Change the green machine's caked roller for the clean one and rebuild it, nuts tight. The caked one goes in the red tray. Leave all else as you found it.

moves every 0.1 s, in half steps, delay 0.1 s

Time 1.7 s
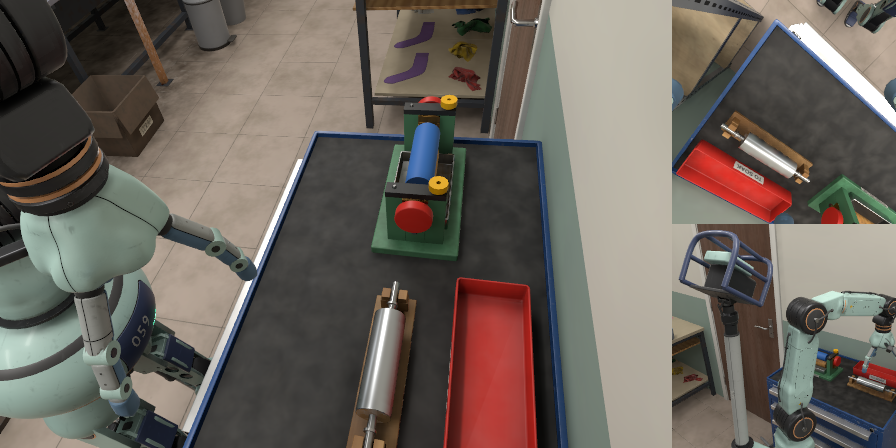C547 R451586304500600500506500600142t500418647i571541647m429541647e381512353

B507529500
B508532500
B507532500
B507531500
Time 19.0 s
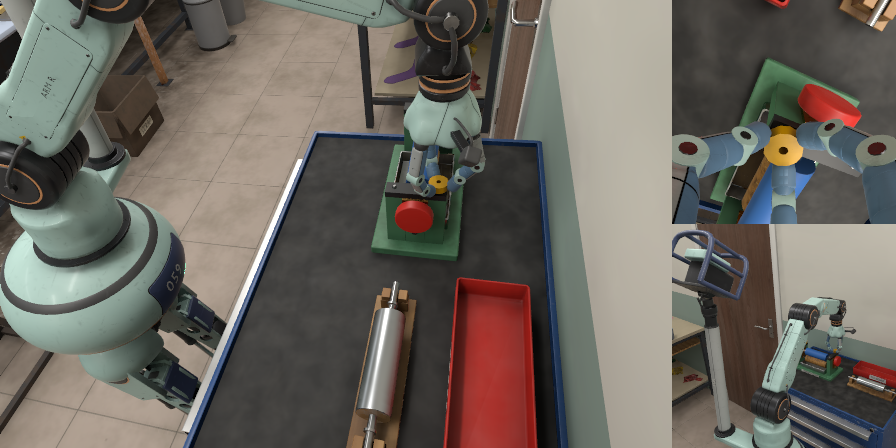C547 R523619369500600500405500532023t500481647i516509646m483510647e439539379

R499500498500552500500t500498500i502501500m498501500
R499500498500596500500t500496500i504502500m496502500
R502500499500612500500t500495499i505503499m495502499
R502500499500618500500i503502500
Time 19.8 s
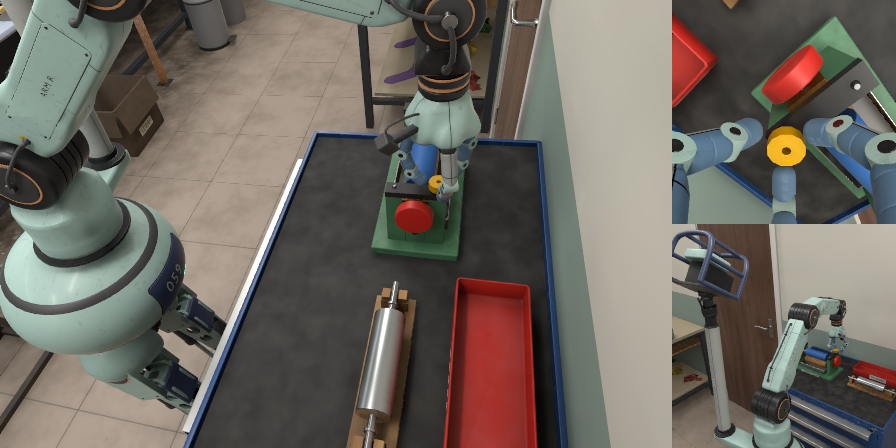C547 R523619369501600500514500599035t500474646i521512646m478513646e439539379

R500502500500618500500
R501500502500620500500
R501500502500618500500
R500500500500618500500
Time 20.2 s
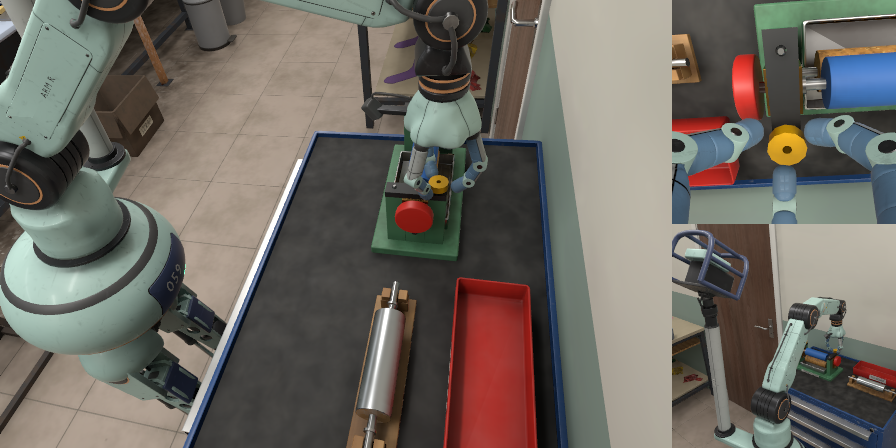C547 R523619369500600500580500560034t500475646i522513646m478513646e439539379

R500500500500618500500
R500500500500618500500
R500500500500618500500
R500500500500618500500
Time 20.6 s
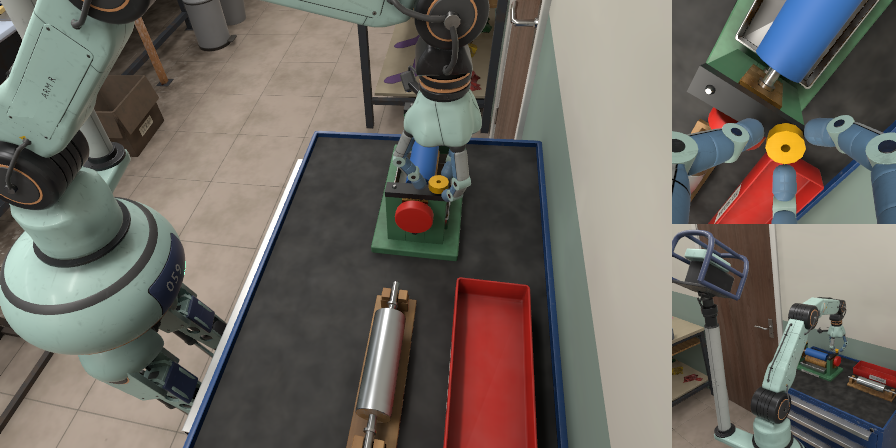C547 R523619369500600500597500475034t500475646i522513646m478513646e439539379

R500500500502618499500
R500500500502620499500
R499498498500618500500
R500500500500618500500
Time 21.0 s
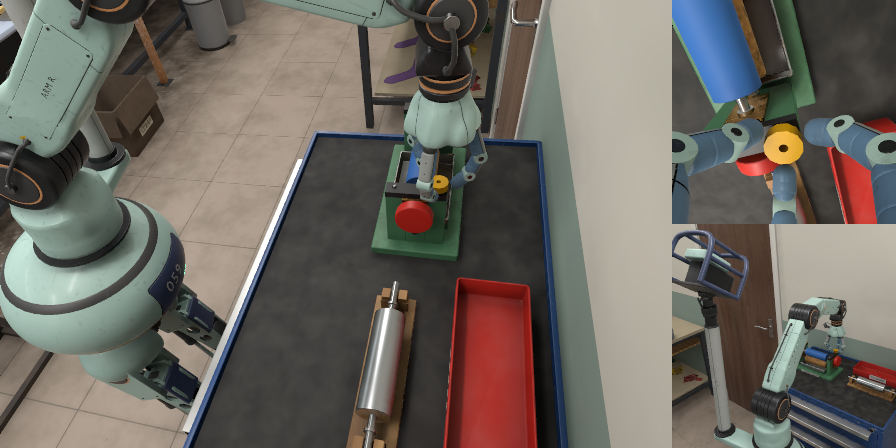C547 R523619369500600500530500405034t500475646i522513646m478513646e439539378

R500500500500618500500
R500500500500618500500
R500500500500618500500
R500500500500618500500
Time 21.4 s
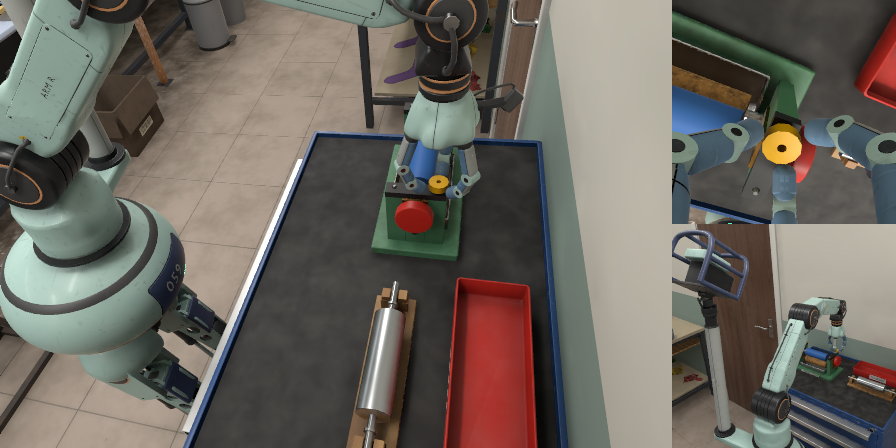C547 R523619369500600500445500417034t500475646i522513646m478513646e439539378

R500500500500618500500
R500500500500610500500
R500500500500568500500
hold
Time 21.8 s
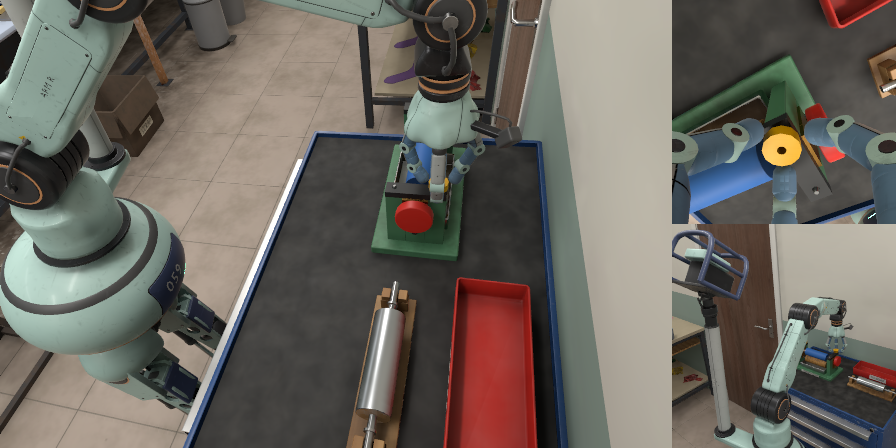C547 R523619369501600500402501478034t500475646i522513646m478513646e439539379

hold
R500500500500500500500
hold
Rt500504500i496498500m504497500
hold
R500500500500498500500t500504500i496498500m504497500
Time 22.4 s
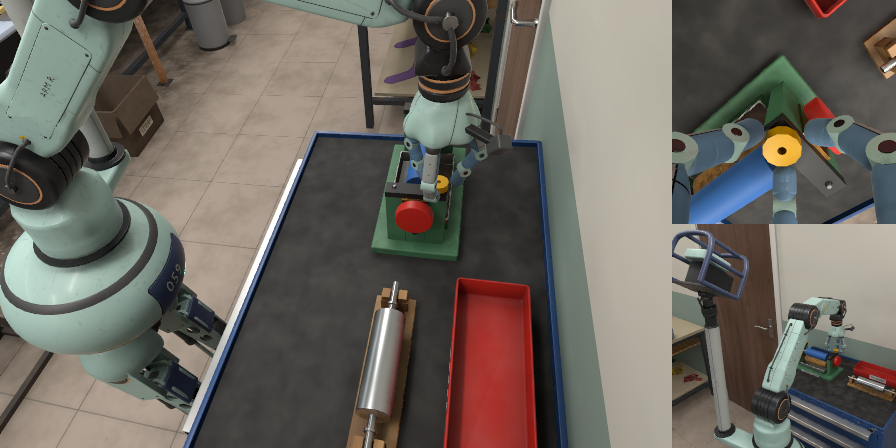C547 R523619369501600500401501489033t500476646i521512646m479513647e439539379

R500500500500496500500t500504500i496498500m504497500
Rt500499500i496498500m500500499
R500500500500498500500t500499500i496497500m500500499
R500500500500490500500t500501500i500499500m502499499
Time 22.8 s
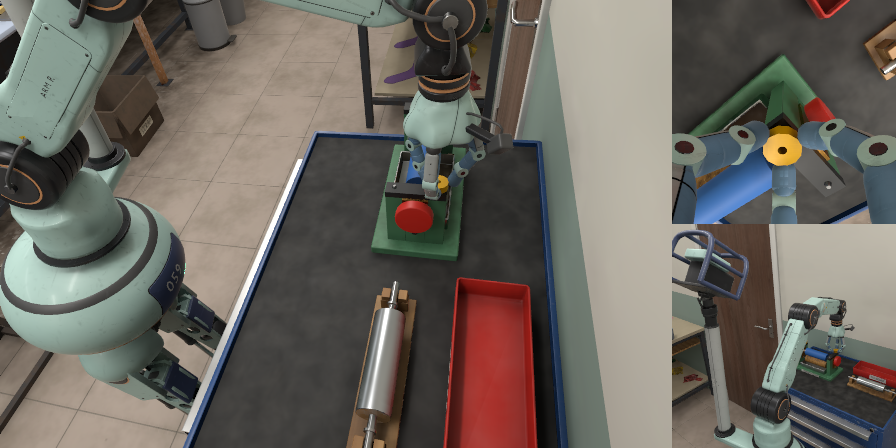C547 R523619369501600500401501487025t500479647i517510647m482511647e439539379

R500500500500448500500t500506498i495497497m508496497
R500500500500406500500t500508497i493496496m510494496
R500500500500386500500t500508497i491495495m511494496
R500500500500382500500t500509497i491494495m511494495
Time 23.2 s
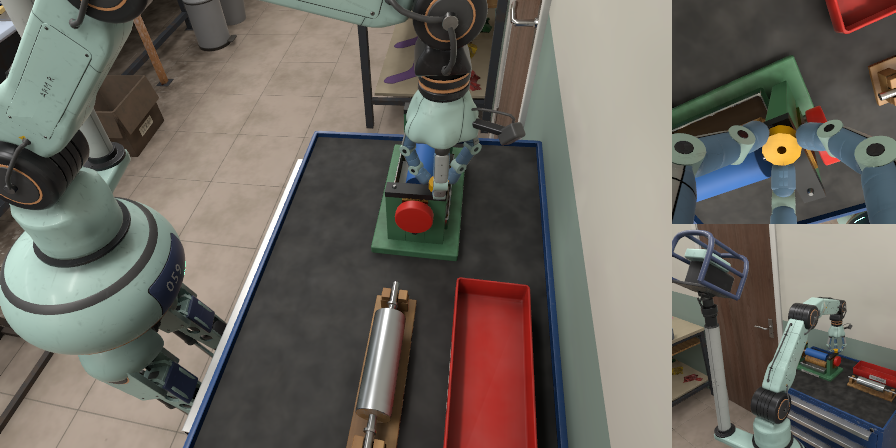C547 R523619369500600500419501442023t500480646i515509646m482510646e439539378

R500500500500382500500t500510496i489493494m512494494
R500500500500382500500t500511496i488493494m513493494
R499500498500382500500t500511495i487493493m514493493
R497500500500384500500
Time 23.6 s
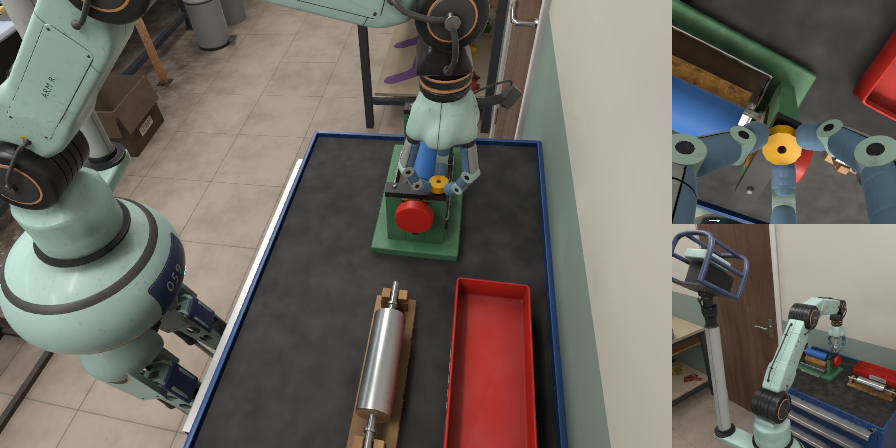C547 R523619369500600500495500400022t500480647i516509646m483510646e439539378

R497500500500382500500m513493494
R499498498500382500500i487493494
R499498498500380500500
R498500497500382500500i486492493
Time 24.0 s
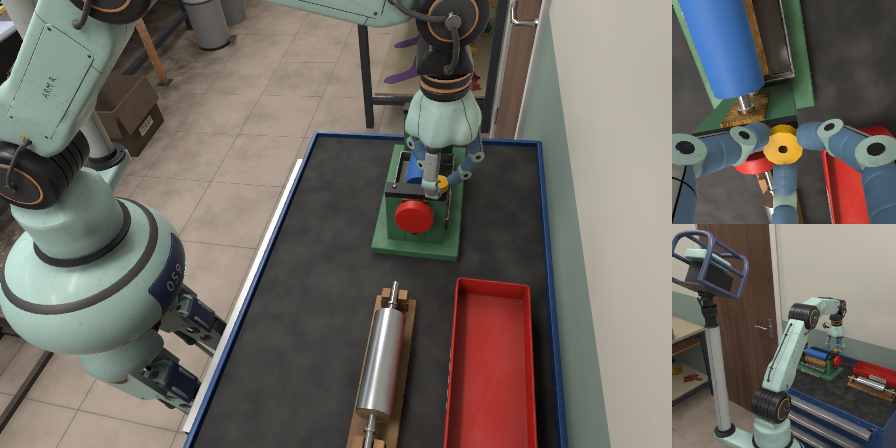C547 R523619369500600500574501433022t500480646i516509646m484510646e439539379

R498500497500380500500
R498500497500382500500i487493493m512491494
R498500497499382498500
R498498497499380498500
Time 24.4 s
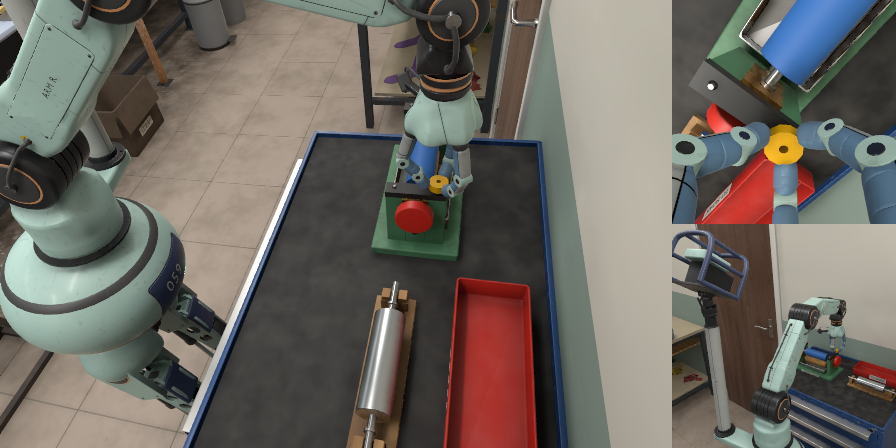C547 R523619369500600500600500504022t500481646i516509646m484511646e439539379

R498498497500380500500
R500500497498384501500i486492493m513491493
R500500497498384501500
R500500497500382500500
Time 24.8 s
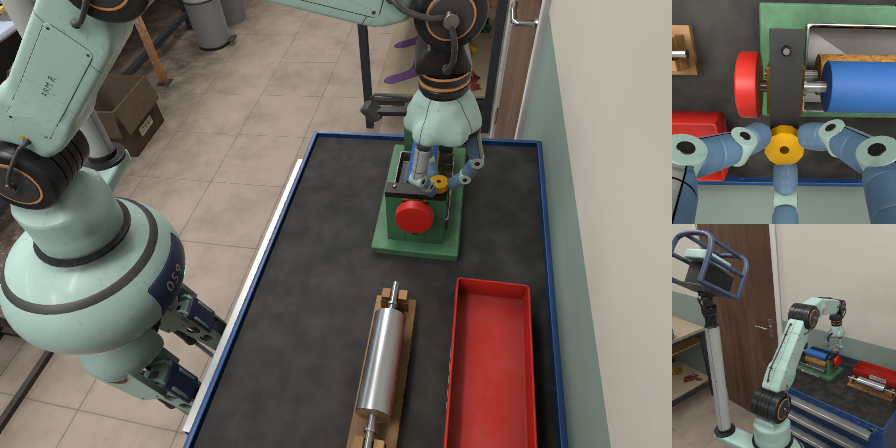C547 R523619369500600500559500581022t500481646i516510646m484511647e439539379

R500500497500382500500
R500500497500384500500
R500500497500382500500
R500500497499380498500
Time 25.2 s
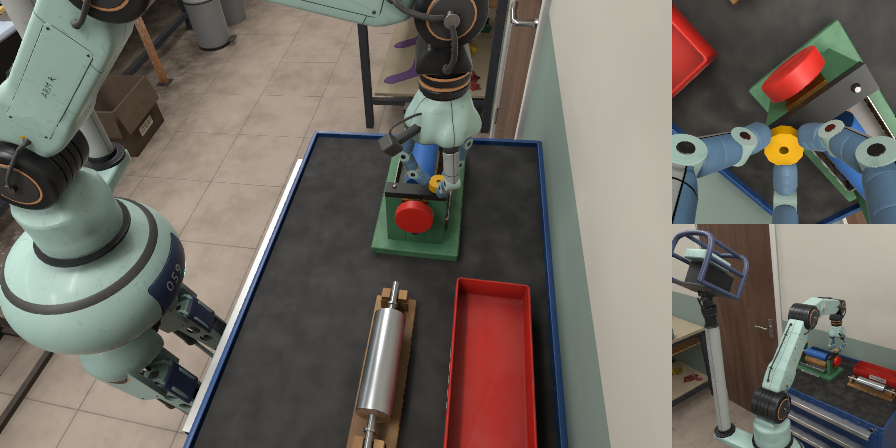C547 R523619369500600500463500593022t500481646i516510646m483511647e439539379

R500500497499382498500
R500500497500390500500
R500500497500432500500
hold
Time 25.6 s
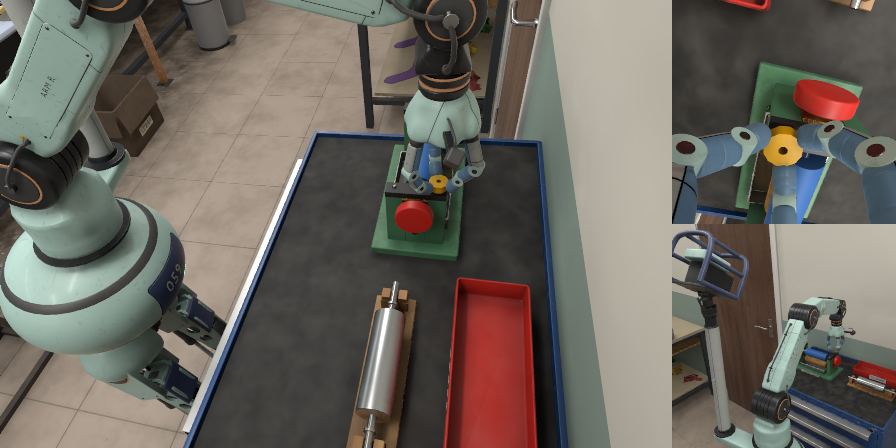C547 R523619369500600500409500542022t500481646i515510646m483510647e439539379

Rt501509496i488491493m515492492
hold
Rt501507497i491494495m512494494
Rt500503499i497498499m504498499
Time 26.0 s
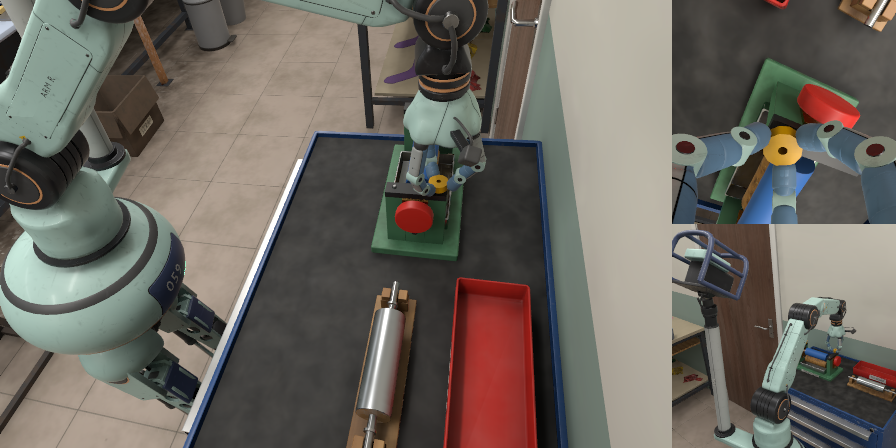C547 R523619369500600500405500532022t500481646i515509646m483510646e439539379

R502500499500510500500t500499500i501501500m499500500
R500500500500552500500t500497500i503502500m497501500
R499500498500596500500t500496500i503502500m496501500
R500500500500614500500
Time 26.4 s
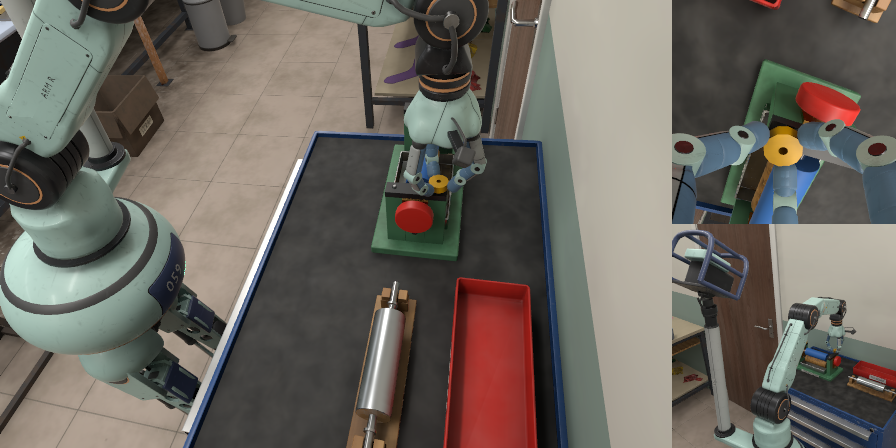C547 R523619369500600500412500548026t500479646i517510646m481512647e439539379

R500500500500618500500t500499500
R500500500500618500500t500499500i502501500m499501500
R500500500500620500500i502501500
R500500500500618500500t500499500i502501500
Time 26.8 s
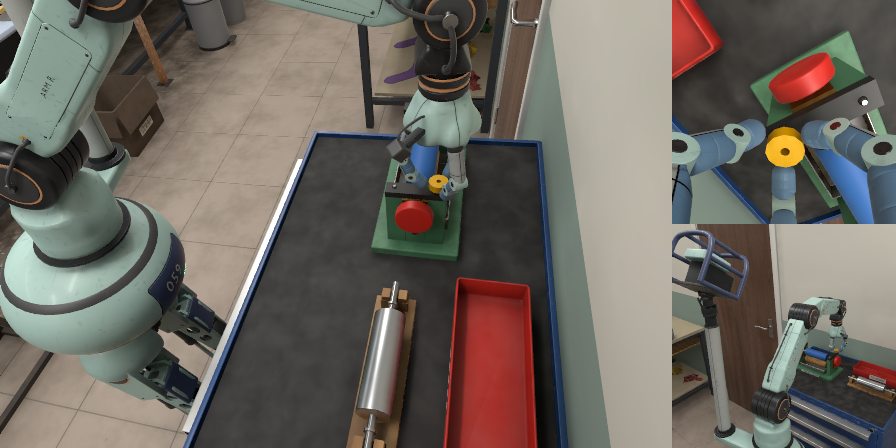C547 R523619369500600500481500598031t500476646i519512646m478512647e439539379

R500500500501618502500i502500500
R500500500501618502500
R500500500500618500500
R500500500500618500500
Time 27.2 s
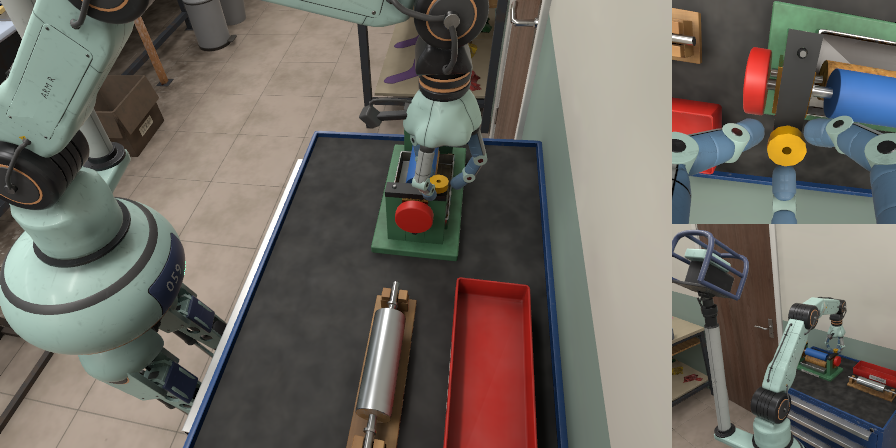C547 R523619369500600500565500576034t500476646i521512647m478513647e439539379

R500500500500618500500
R502500499500618500500
R501500502500618500500
R500500500500616500500
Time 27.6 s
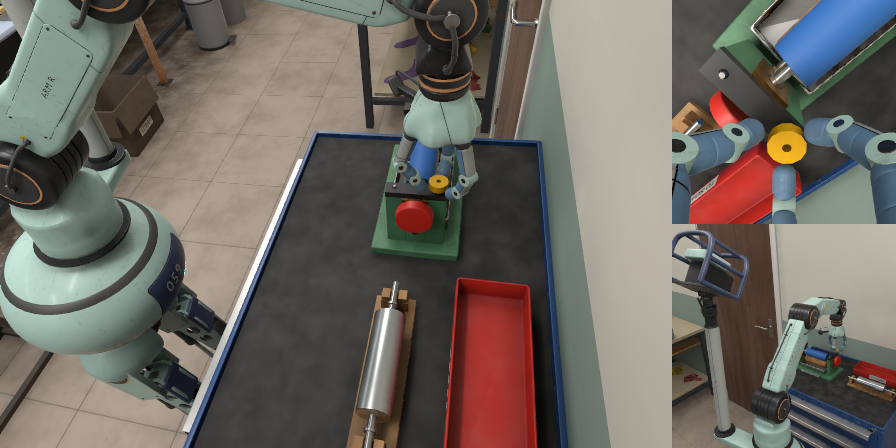C547 R523619369500600500599500486034t500476646i522512647m478513647e439539379

R500500500500618500500
R500500500500618500500
R500500500500618500500
R500500500500618500500
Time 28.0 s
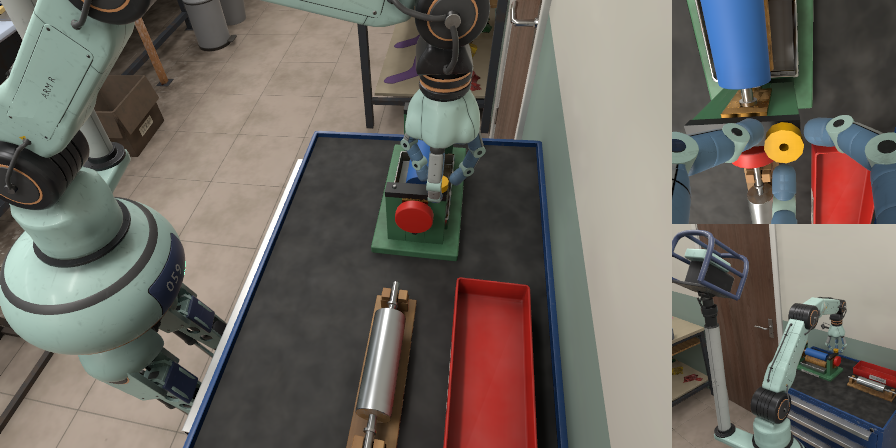C547 R523619369500600500551500414034t500476646i522512647m478513647e439539379

R500500500500618500500
R500500500500618500500
R500500500500618500500
R500500500500618500500
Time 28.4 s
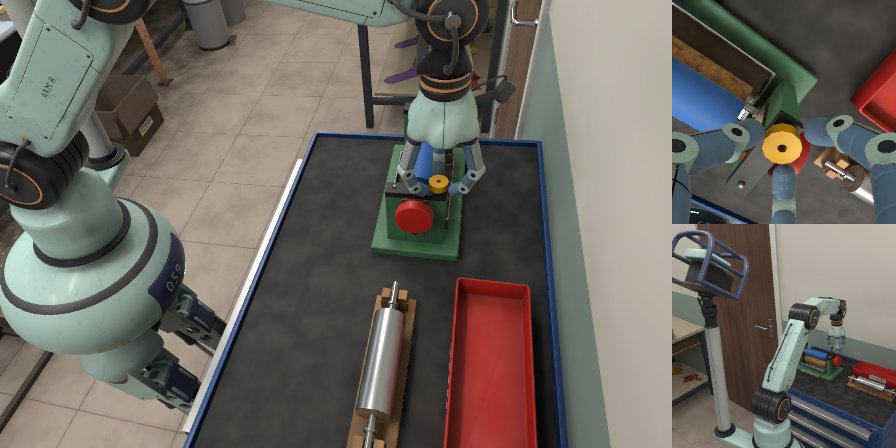C547 R523619369500600500475500403034t500476646i522512647m478513647e439539378

R500500500500620500500
R500500500500618500500
R500500500500610500500
R500500500498568501500
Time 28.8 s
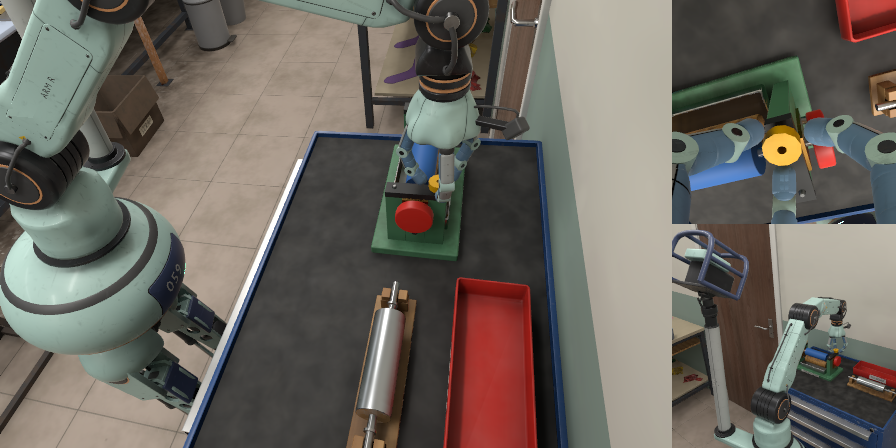C547 R523619369500600501409500459034t500476646i522512647m478513647e439539378

hold
R500500500500504500500
hold
hold
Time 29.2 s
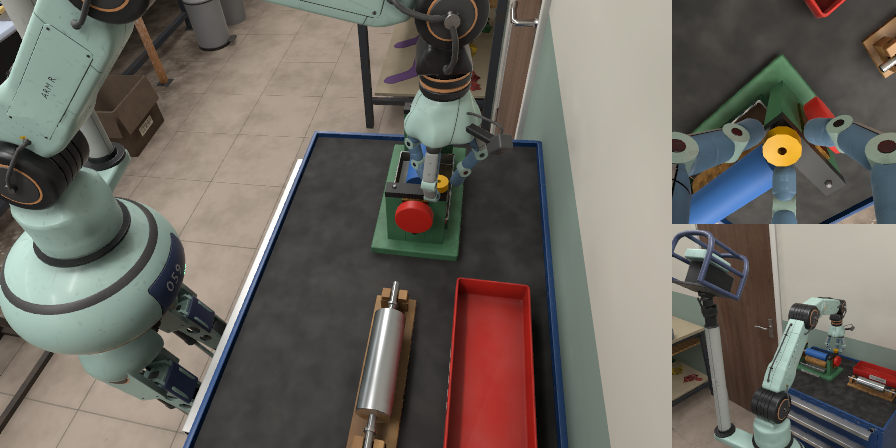C547 R523619369500600500401500489034t500476646i522512647m478513647e439539378

R500500500500498500500t500504500i496498500m505497499
R500500500500496500500
Rt500504500i496498500m505497500
R500500500500498500500t500504500i496498500m504497500
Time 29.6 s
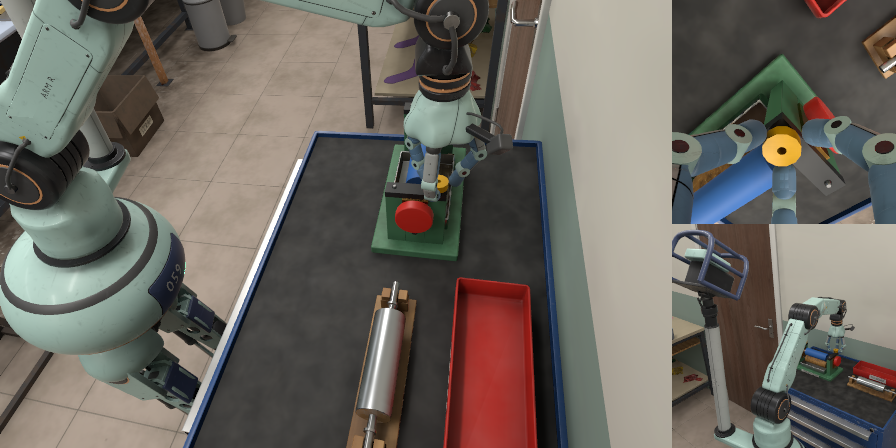C547 R523619369500600500401500488028t500478646i519511647m481511647e439539378

R500500500500496500500t500499500i496498500m499500500
R500500500500488500500i496497500
R500500500500450500500t500501500i499499500m502499499
R500500500500406500500t500506498i495497497m508496497
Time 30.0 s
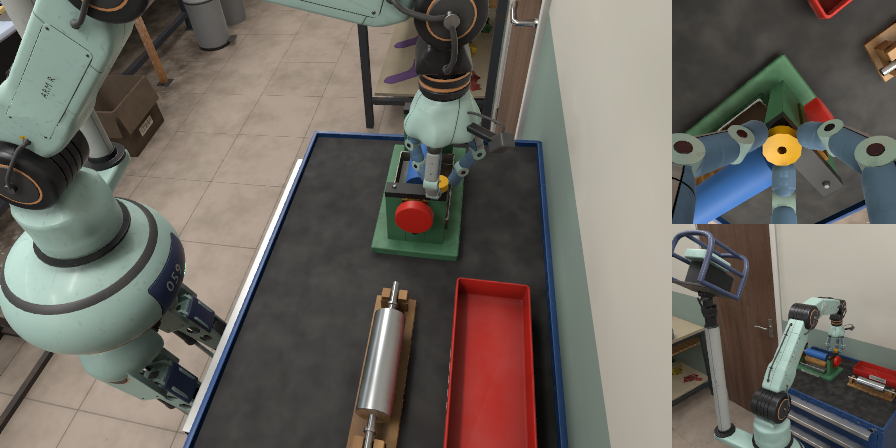C547 R523619369500600500402500478026t500478647i516509647m481511647e439539378

R500500500500386500500t500510497i491494495m512493495
R500500500500382500500t500511495i489492493m513492494
R500500500500382500500t500512495i488492493m513492494
R498500501500382500500t500513495
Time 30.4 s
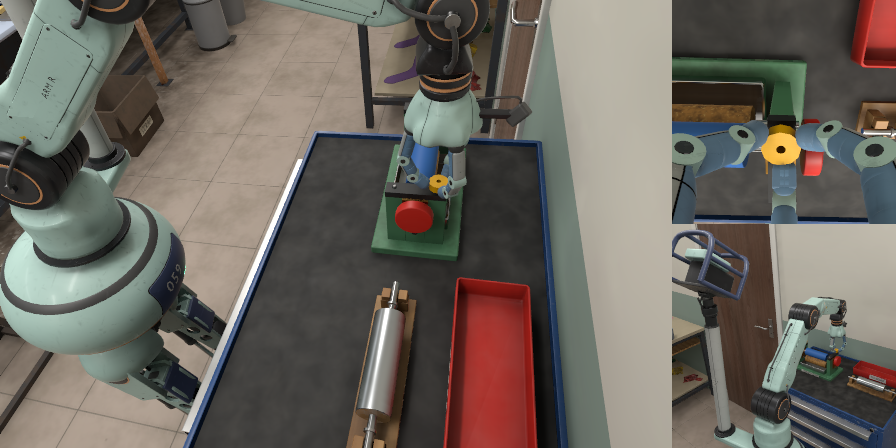C547 R523619369500600500442500418023t500479647i515509646m483510646e439539378

R498500501500384500500t500512495i488492493
R497500500500380500500m512491494
R497500500500382500500
R497500500500382500500
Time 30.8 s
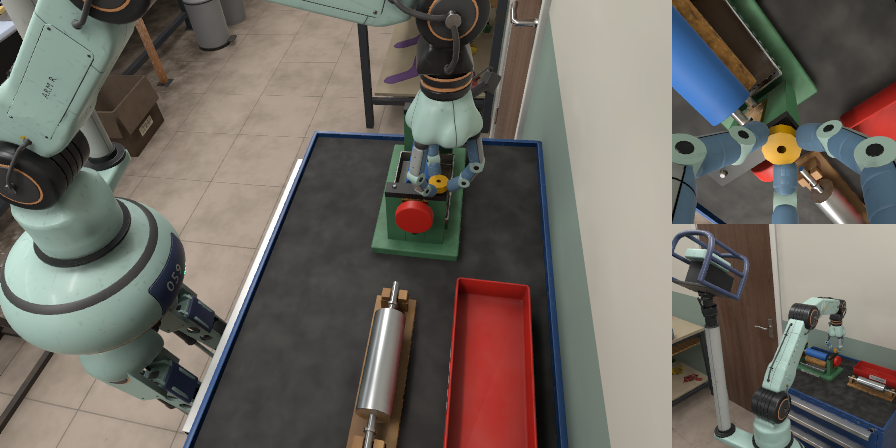C547 R523619369500600500528500404022t500479647i515509646m484510646e439539379

R497500500500382500500
R496500498500382500500
R496500498500382500500
R498500497498380501500
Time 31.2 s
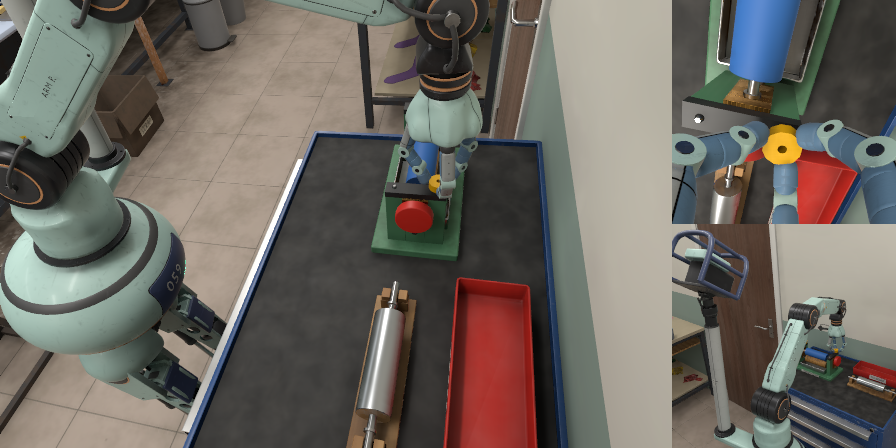C547 R523619369500600500596500472022t500480646i516510646m484511646e439539379

R498500497498382501500i487491493m511489493
R498500497500382500500
R498500497500384500500
R497500495498380501500
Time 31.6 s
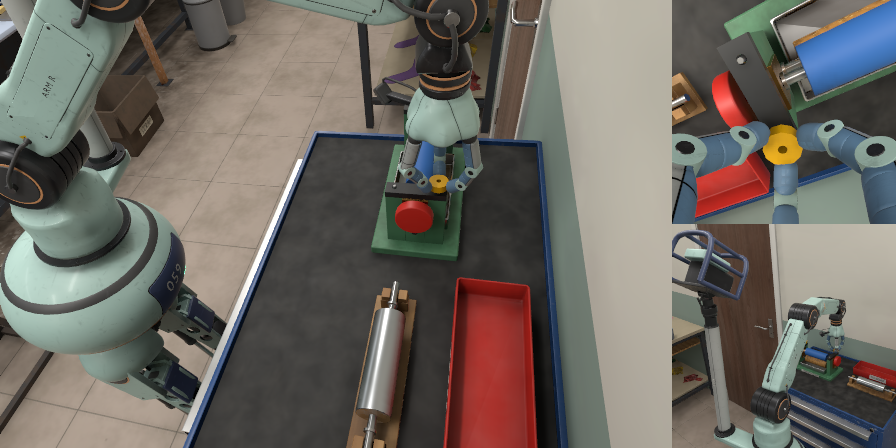C547 R523619369500600500588500547022t500480646i515510646m484511646e439539379

R499500496498380501500
R499500496500380500500
R499500496500382500500
R499500496500384500500
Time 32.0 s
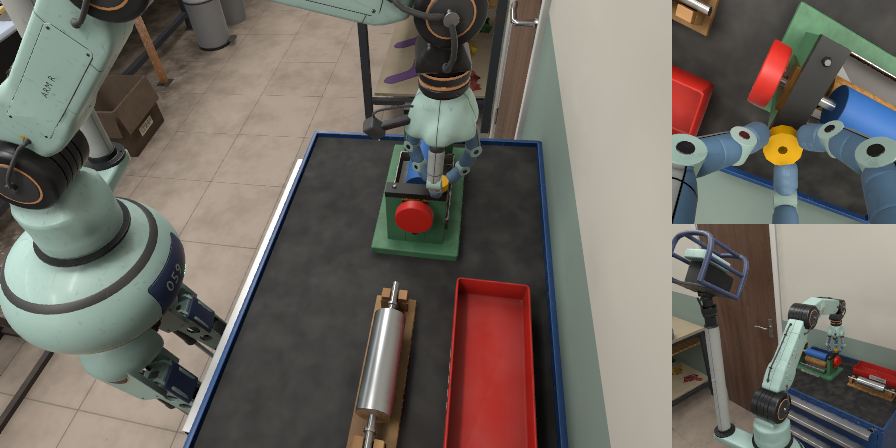C547 R523619369500600500507500600022t500480646i515510646m484511646e439539379

R502500496500382500500
R502498496500382500500
R502500496499382498500
R500500497499392498500
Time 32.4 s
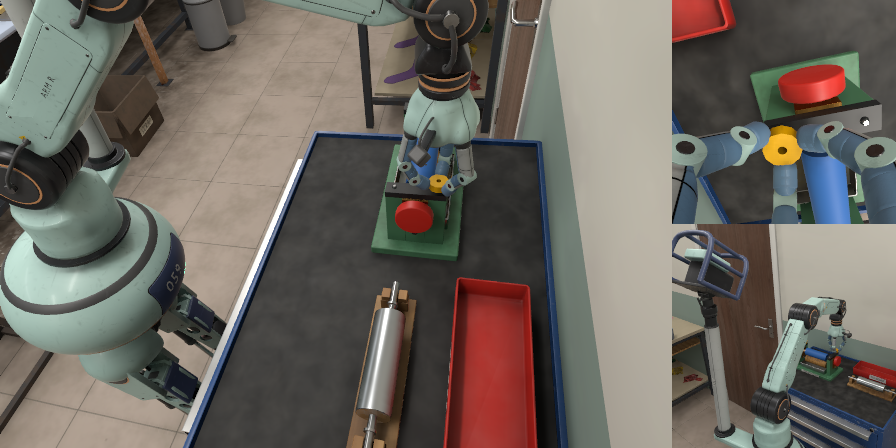C547 R523618369500600500434499575022t500480646i515510646m483511647e439539379

R502500499500430500500
R502500499500476500500t501512495i490490494
hold
hold
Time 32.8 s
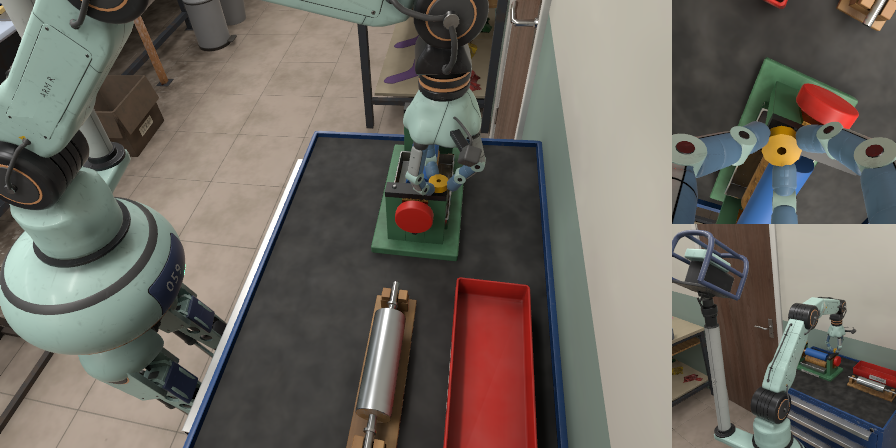C547 R523619369500600500405500532022t500480646i514510646m483510647e439539379

Rt501509496i492492495m510492495
R502500499500510500500t500503499i497497499m503497499
R502500499500552500500t500499500i501501500m499500500
R502500499500596500500t500497500i503502500m497501500
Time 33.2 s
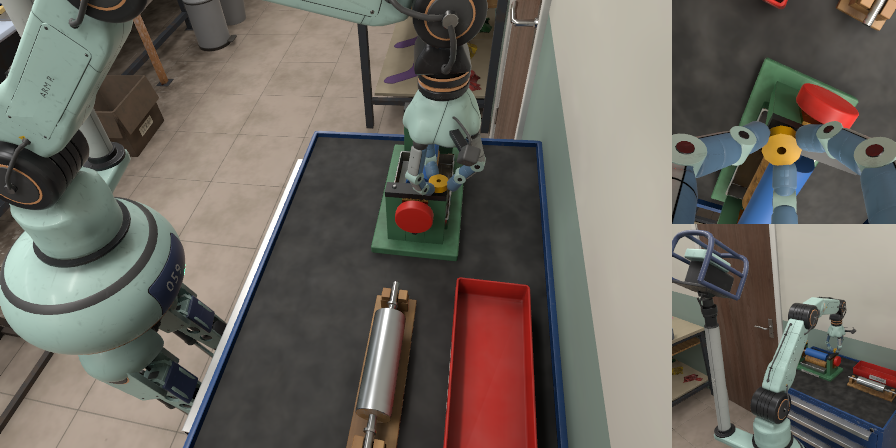C547 R523618369500600500408500540024t500480647i515510647m483511647e439539379

R502500499500614500500t500495500i503502500m496501500
R500500500500618500500t500497500
R500500500500618500500t500498500
R500500500500620500500i502501500
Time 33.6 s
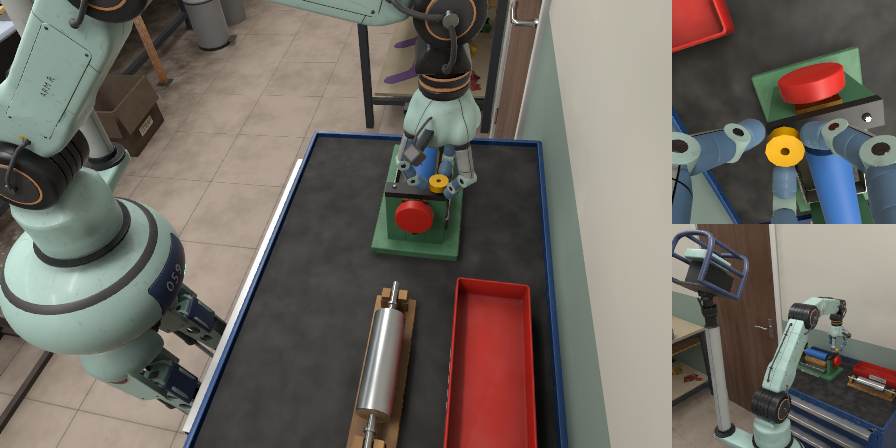C547 R523618369501600500459500591031t500476647i518512647m479512647e439539379

R500500500501620502500i503501500
R500500500501620502500
R500502500500618500500
R500500500500616500500
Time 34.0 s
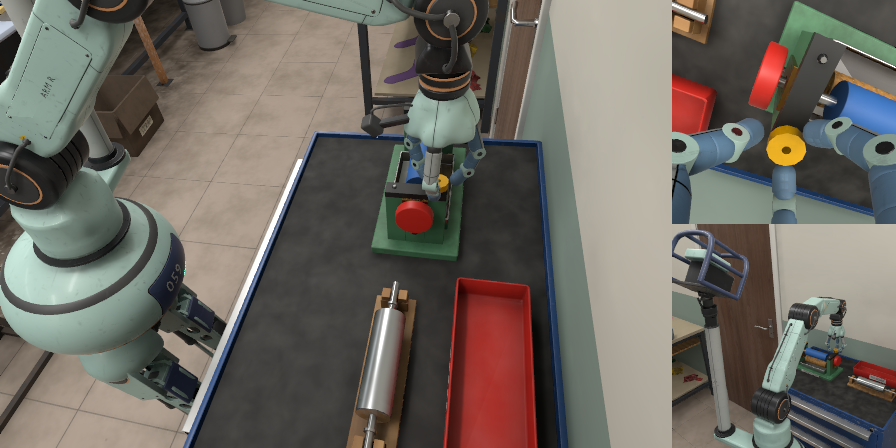C547 R523618369500600500556500583034t500475647i521513647m479513647e439539379

R500500500500620500500
R500500500500618500500
R500500500500618500500
R500500500500618500500
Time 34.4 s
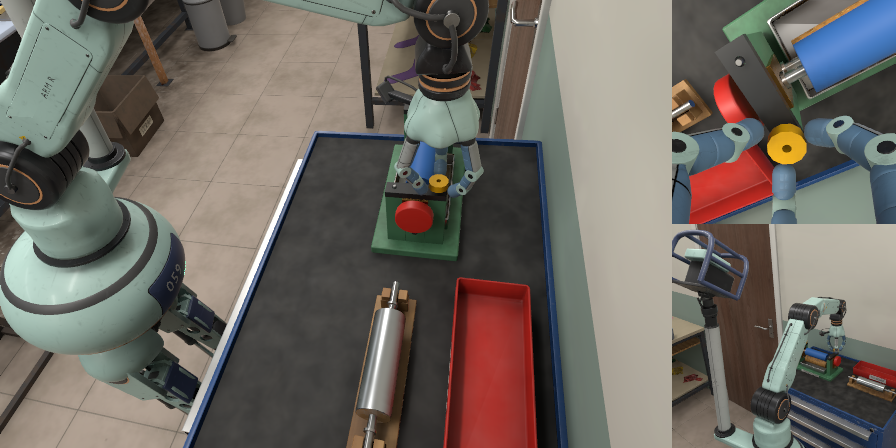C547 R523618369500600500600500508034t500475647i521513647m478513647e439539379

R500500500500618500500
R500500500500618500500
R500500500500618500500
R500500500500620500500
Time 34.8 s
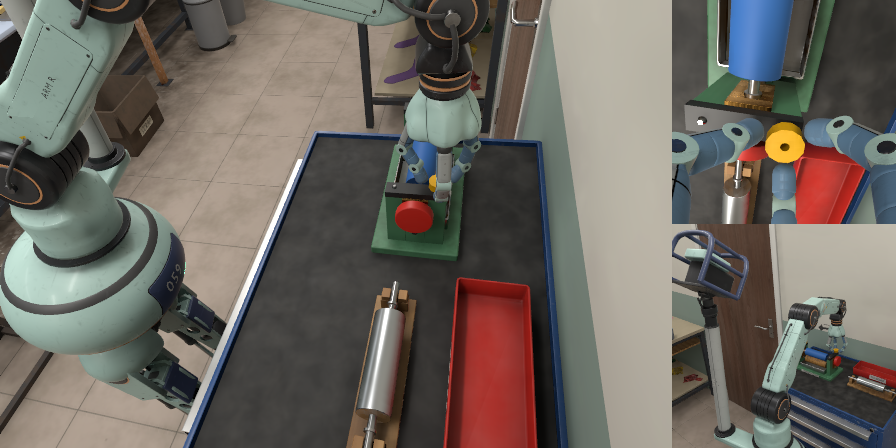C547 R523619369500600500569500427034t500475647i521513647m478513647e439539379

R500500500502618499500
R500500500500618500500
R500500500500618500500
R500500500500620500500
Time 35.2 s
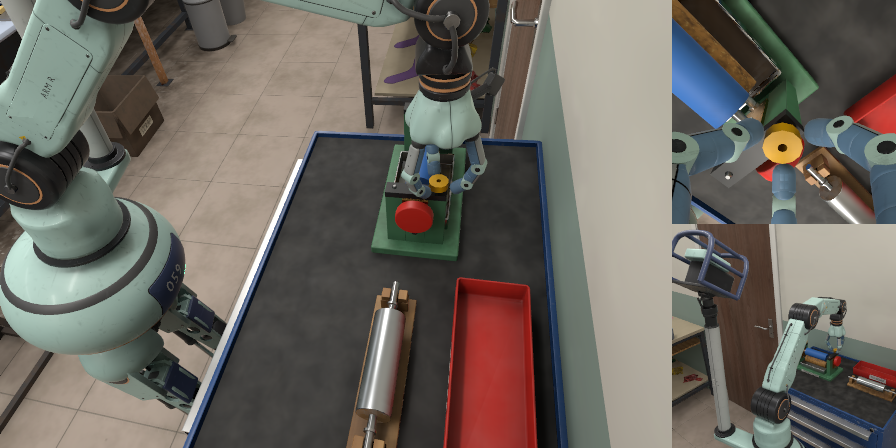C547 R523618369500600500498500400034t500475647i521513647m478513647e439539378

R500498500500618500500
R500500500500620500500
R500500500500618500500
R500500500500610500500
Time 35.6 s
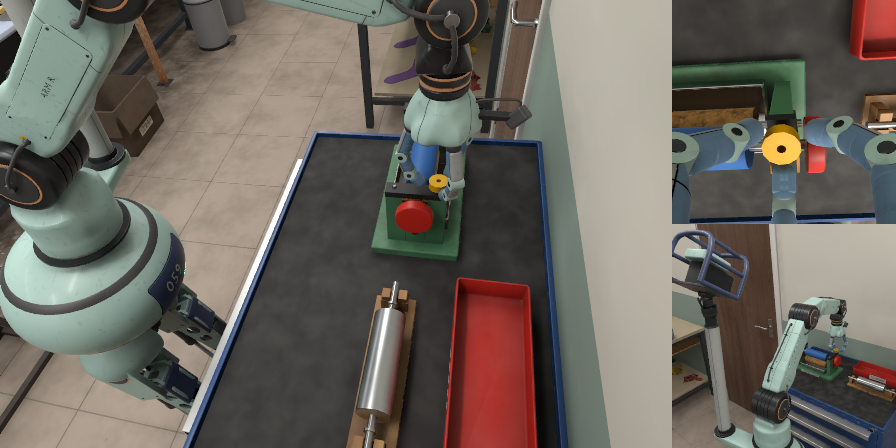C547 R523618369500600501420500440034t500475647i521513647m478513647e439539378

R500500500500570500500
hold
hold
hold
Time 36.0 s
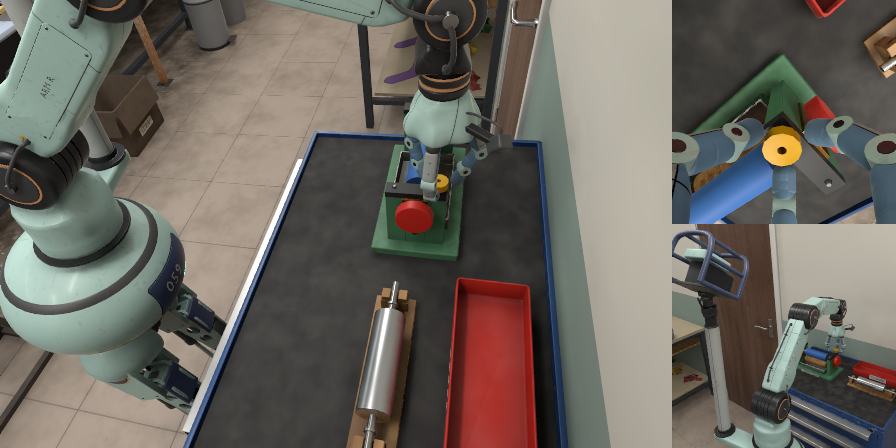C547 R523618369500600501401500489034t500475647i521513647m478513647e439539378

Rt500505500i496497500m505497500
R500500500498498501500
Rt500505500i496497500m505497500
R500500500500496500500t500500499i495497500m501499499
Ri495497500
